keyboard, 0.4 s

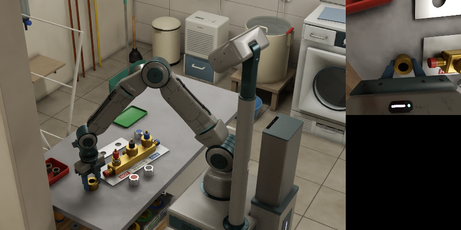R -308 1369 1596, 1 100 0, 69 -1 73, 46. Base. Camera 1387, 0 55 84, 100 0 0

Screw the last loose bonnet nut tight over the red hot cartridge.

> r17 w1 q15 x10
